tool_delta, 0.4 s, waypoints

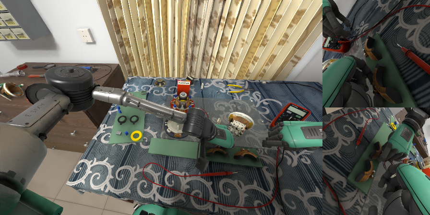R 356 412 178, 0 98 21, -99 -3 15, 23, tips 17 21 106, 17 73 107, 6 44 74, -10 40 66, -22 40 59. L 184 464 208, 6 98 20, -99 3 12, 11, tips 17 -28 106, 18 -65 107, 6 -43 69, -10 -40 61, -20 -39 55. Base. Head 18 36. Camera 474, -5 73 68, 100 6 0

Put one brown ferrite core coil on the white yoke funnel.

R500500500500500500499t500500500i500500500m500500499r500500500l500500500 L499500497500500500489t502486494i503515493m500500495r500499497l500499497 B500500500
